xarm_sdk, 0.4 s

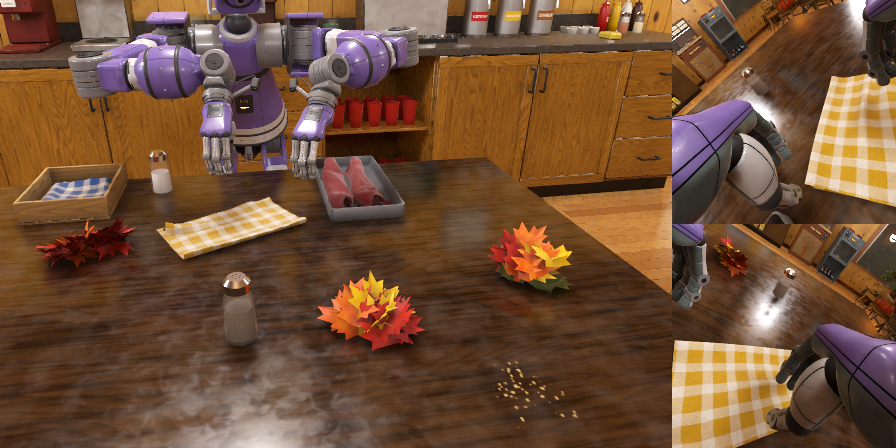R 557 -42 867, 6 4 -100, 99 -16 5, 31, tips 15 24 124, 21 69 126, 4 70 125, -13 70 122. L 607 122 867, 3 -7 -100, -91 42 -5, 31, tips 15 -24 125, 21 -70 125, 4 -70 125, -13 -71 121. Base. Camera 1669 17 1258, -89 15 -44, 16 99 0
right.set_servo_cartesian([556.7, -41.6, 867.1, 177.0, -3.0, 81.0])
right.set_gripper_position(272)
right.move_thumb(14.9, 23.9, 124.1)
right.move_index(21.4, 69.4, 125.8)
right.move_middle(4.3, 69.7, 125.2)
right.move_ring(-12.8, 70.2, 121.7)
left.set_servo_cartesian([607.0, 121.6, 867.2, -177.1, -2.8, -115.0])
left.set_gripper_position(273)
left.move_thumb(14.5, -23.8, 124.6)
left.move_index(20.8, -69.7, 125.3)
left.move_middle(3.9, -69.7, 125.1)
left.move_ring(-12.5, -70.6, 121.4)
base.move(0.0, 0.0, 0.0)

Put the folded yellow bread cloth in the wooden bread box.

right.set_servo_cartesian([556.7, -41.1, 867.0, 177.0, -2.9, 81.0])
right.move_thumb(15.0, 23.6, 124.2)
right.move_index(21.3, 69.5, 125.7)
right.move_middle(4.3, 69.4, 125.2)
right.move_ring(-12.8, 69.9, 121.7)
left.set_servo_cartesian([607.1, 121.9, 867.1, -177.0, -2.9, -115.0])
left.set_gripper_position(271)
left.move_thumb(14.7, -23.6, 124.6)
left.move_index(20.8, -69.3, 125.2)
left.move_middle(3.9, -69.4, 125.0)
base.move(1.5, 65.2, -7.2)
